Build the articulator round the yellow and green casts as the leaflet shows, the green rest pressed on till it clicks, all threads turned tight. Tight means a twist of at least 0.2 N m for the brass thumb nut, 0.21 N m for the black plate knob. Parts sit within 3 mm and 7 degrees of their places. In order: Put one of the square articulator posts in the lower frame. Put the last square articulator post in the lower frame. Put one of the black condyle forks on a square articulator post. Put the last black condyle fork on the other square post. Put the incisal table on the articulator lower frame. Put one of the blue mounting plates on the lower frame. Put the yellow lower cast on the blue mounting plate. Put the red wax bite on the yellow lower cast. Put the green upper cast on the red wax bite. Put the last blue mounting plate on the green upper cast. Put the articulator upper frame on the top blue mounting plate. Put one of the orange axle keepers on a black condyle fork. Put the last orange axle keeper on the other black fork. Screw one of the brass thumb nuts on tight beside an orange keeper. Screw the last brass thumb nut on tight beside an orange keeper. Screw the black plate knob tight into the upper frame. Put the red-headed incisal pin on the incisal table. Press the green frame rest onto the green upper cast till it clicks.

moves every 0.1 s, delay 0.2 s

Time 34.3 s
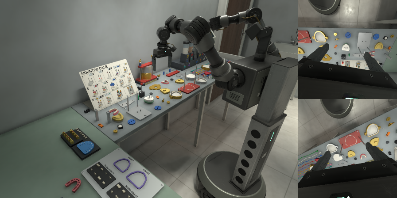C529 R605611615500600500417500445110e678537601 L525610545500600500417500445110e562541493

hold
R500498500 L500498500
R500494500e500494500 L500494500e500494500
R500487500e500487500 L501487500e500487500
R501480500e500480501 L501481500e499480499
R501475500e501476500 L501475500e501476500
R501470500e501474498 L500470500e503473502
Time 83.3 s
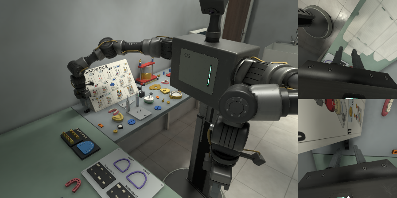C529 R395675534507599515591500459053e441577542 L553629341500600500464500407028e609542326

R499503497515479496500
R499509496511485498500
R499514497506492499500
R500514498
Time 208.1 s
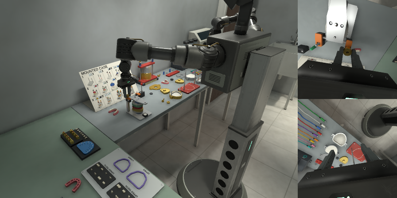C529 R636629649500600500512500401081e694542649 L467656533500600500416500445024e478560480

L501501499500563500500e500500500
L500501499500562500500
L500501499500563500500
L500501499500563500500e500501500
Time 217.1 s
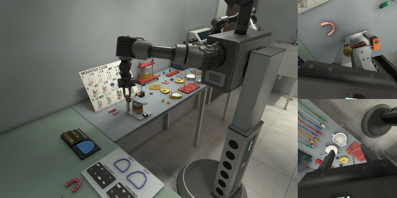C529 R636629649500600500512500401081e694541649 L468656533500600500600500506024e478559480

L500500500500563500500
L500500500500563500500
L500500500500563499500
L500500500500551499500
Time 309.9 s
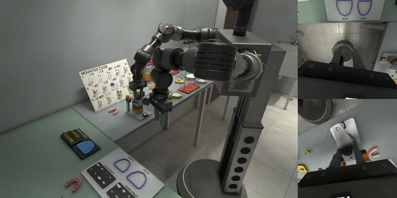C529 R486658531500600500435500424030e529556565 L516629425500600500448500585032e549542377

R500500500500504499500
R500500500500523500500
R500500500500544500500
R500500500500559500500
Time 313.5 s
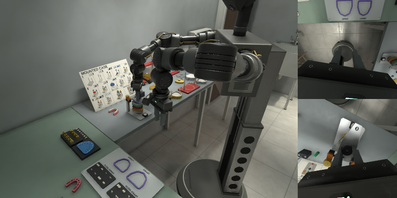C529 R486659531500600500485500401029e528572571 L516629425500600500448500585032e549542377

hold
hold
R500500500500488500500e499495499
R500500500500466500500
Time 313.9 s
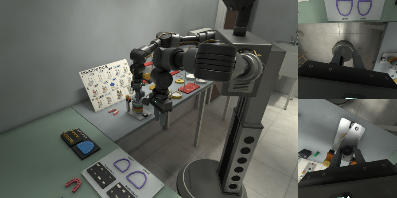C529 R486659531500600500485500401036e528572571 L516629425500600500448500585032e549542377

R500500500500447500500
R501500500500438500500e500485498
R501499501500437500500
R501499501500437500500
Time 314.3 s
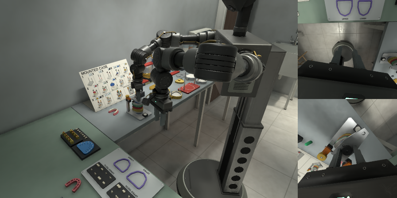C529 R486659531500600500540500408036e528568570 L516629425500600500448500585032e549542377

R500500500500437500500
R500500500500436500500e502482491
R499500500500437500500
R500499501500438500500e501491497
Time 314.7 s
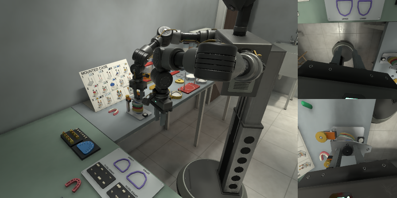C529 R486659531500600500595500468036e528563568 L516629425500600500448500585032e549542377

R501500500500438500500e500499500
R500500501500438500500e500501501
R500501500500437500500e500501501
R500500500500437500500e500500501
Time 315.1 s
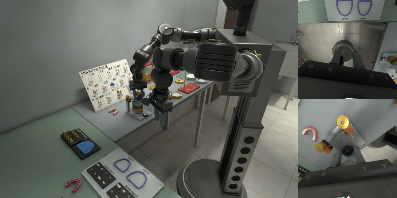C529 R486659531500600500588500547036e529560567 L516629425500600500448500585032e549542377

R500499500500437500500e500499501
R500499500500437500500e500499500
R500500500500437500500e500500501
R500500500500437500500e500500501
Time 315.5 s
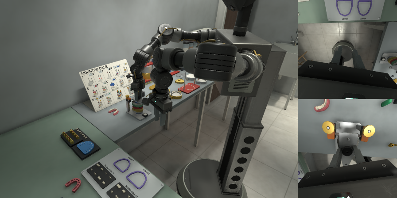C529 R486659531500600500526500597036e529560567 L516629425500600500448500586032e549542377

R500500500500437500500e500500501
R500499500500437500500e500499500
R500500500500437500500e500499501
R501500500499437500500e500500501
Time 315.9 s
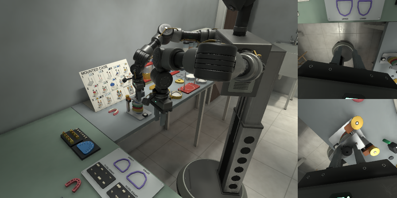C529 R486659531500600500446500584036e529560567 L516629425500600500448500585032e549542377

R500500500499438500500e500500501
R500500500500437500500e500500500
R500500500500437500500e500500500
R501500500500436500500e500500500
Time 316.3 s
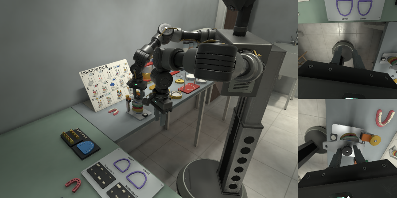C529 R486659531500600500402500519036e529560567 L516629425500600500448500585032e549542377

R500500500500437500500
R500500500500438500500
R500500500500450500464
R501499501500472500500
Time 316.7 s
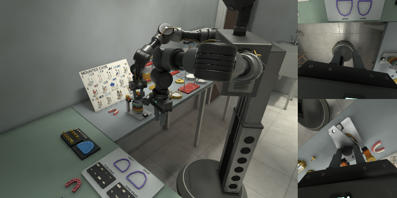C529 R486659531500600500426500433036e529558566 L516629425500600500448500585032e549542377

hold
hold
R500500500
hold
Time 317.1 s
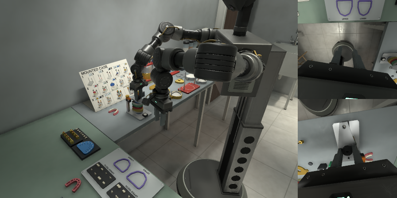C529 R486659531500600500437500422029e529556565 L516629425500600500448500585032e549542377

R500500500500512500500
R500500500500534500500
R500500500500553500500
R500500500500562500500
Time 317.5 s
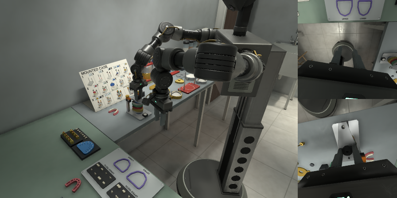C529 R486659531500600500425500433029e529557566 L516629425500600500448500586032e549542377

R500500501500563500500
R500500501500563500500
R500500500500563500500
R500500500500563500500
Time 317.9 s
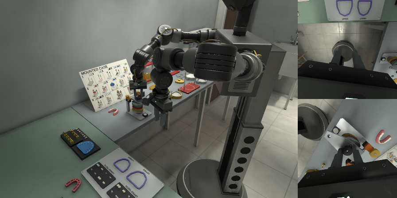C529 R486659531500600500400500509029e528563569 L516629425500600500448500585032e549542377

R500500500500563500500
R500500500500564500500e498510503
R500500500500563500500e499506501
R500500500500563500500e499501500
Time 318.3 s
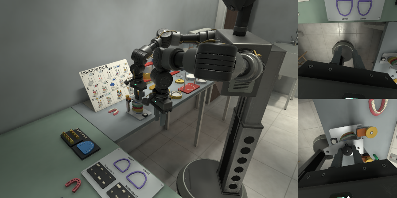C529 R486659531500600500439500579029e528568570 L516629425500600500448500585032e549542377

R500500500500562500500e499499500
R500500501500563500500e500498500
R500500501500563500500e499499501
R500500501500564500500e499500501
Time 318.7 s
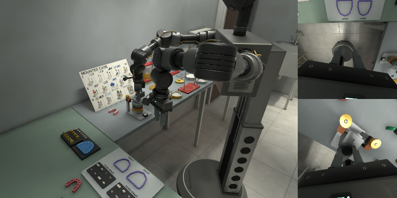C529 R486659531500600500515500599029e528569570 L516629425500600500448500585032e549542377

R500500501500563500500e499500501
R500500501500563500500e499501501
R500500501500563500500e499500501
R500500501500563500500e499500501
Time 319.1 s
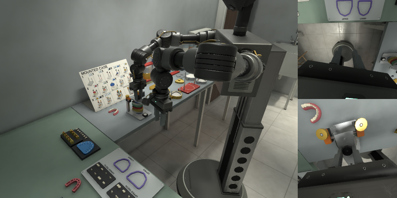C529 R486659531500600500583500556029e528569570 L516629425500600500448500585032e549542377

R500500501500564500500e499500501
R500500501500564500500e500502501
R500500501500563500500e501500500
R500500501500562500500e500497500
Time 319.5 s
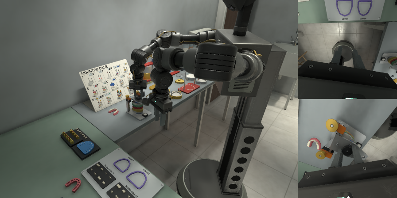C529 R486659531500600500597500476029e528569571 L516629425500600500448500585032e549542377

R500500501500563500500
R500500501500563500500e500500501
R500500500500564500500
R500500500500563500500e499502500
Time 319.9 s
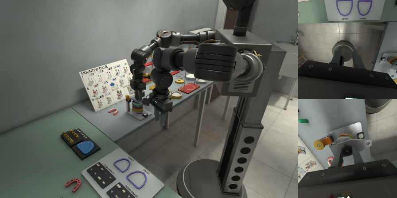C529 R486659531500600500549500413029e528569571 L516629425500600500448500585032e549542377

R500500500500550500500
R500500500500529500500
hold
hold
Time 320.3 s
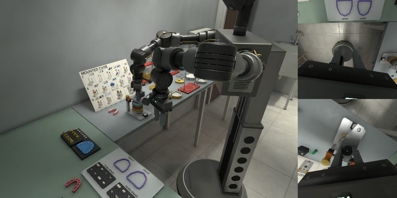C529 R486659531500600500486500401029e528571571 L516629425500600500448500586032e549542377

hold
R500500500500500500510
R500500500500500500507
hold
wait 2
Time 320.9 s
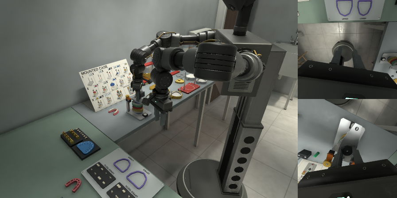C529 R486659531500600500484500401037e528571571 L516629425500600500448500586032e549542377

hold
R500500500500488500500
R500500500500468500500e499489498
R500499500500451500500
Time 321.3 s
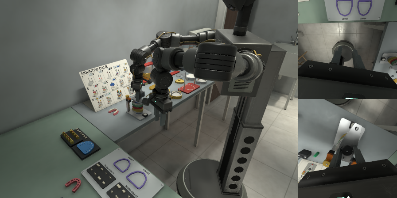C529 R486659531500600500485500401036e528571571 L516629425500600500448500585032e549542377

R501499501500443500500
R501499500500442500500
R500500500500441500500
R500500500500442500500e502484493
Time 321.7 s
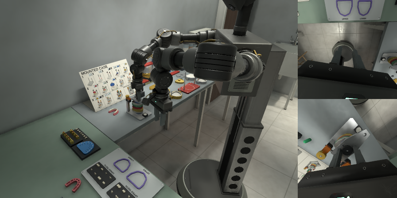C529 R486659531500600500553500415036e528566569 L516629425500600500448500585032e549542377

R500500501500442500500
R500499501500442500500e501491498
R500499500500442500500
R500500500500441500500e500499500
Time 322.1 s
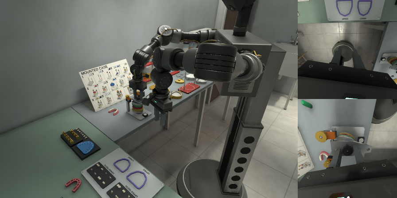C529 R486659531500600500594500466036e529561567 L516629425500600500448500585032e549542377

R500501500500442500500e500500501
R500500500500442500500e500501502
R500500500500442500500e500500501
R500500500500442500500e500500501
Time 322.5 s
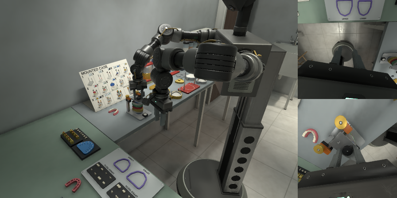C529 R486659531500600500591500541036e529561567 L516629425500600500448500585032e549542377

R500499500500442500500e500499500
R500500500500441500500e500499500
R500500500500441500500e500500501
R500500500500441500500
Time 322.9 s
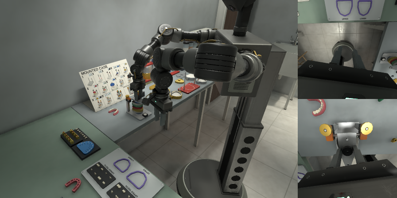C529 R486659531500600500538500592036e529560567 L516629425500600500448500586032e549542377

R500500500500442500500e500499501
R500499500500442500500e500499501
R501500500499443500500e499503504
R500500501500453500464
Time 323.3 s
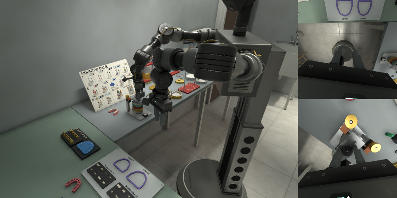C529 R486659530500600500455500589036e529560567 L516629425500600500448500586032e549542377

R500500501500473500500e500501502
hold
hold
hold
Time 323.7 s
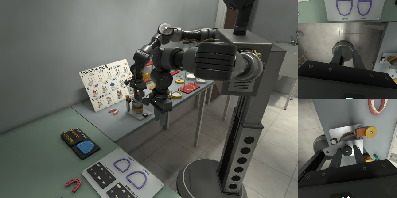C529 R486659531500600500422500563029e529561567 L516629425500600500448500585032e549542377

hold
R500499500500511500500
R500499500500529500500
R500499500500545500500
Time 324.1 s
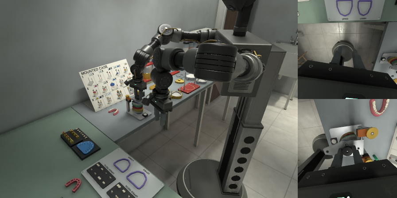C529 R486659531500600500424500565029e529561568 L516629425500600500448500585032e549542377

R500500501500552500500
R500500501500554500500
R500500501500554500500
R500500500500553500500
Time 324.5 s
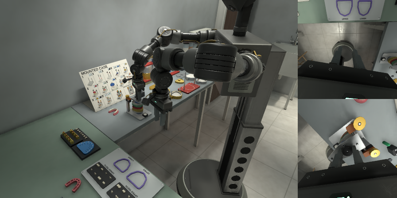C529 R486659531500600500477500597029e528565570 L516629425500600500448500585032e549542377

R500499500500553500500e499507502
R500499500500554500500
R500500500500553500500e499501500
R500500500500554500500e499501500
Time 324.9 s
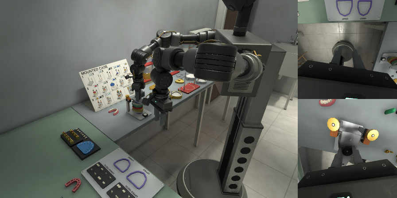C529 R486659531500600500553500585029e528569570 L516629425500600500448500586032e549542377

R500499500500554500500e500498499
R500499500500552500500e499498500
R500500500500549500500e500498499
R500500501500546500500
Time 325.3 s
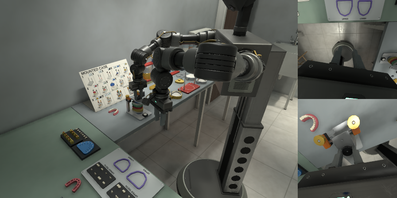C529 R486659530500600500592500539029e528569570 L516629425500600500448500586032e549542377

R500500501500546500500e499500501
R500500501500547500500e500498500
R500500501500547500500
R500499501500538500500e500500501
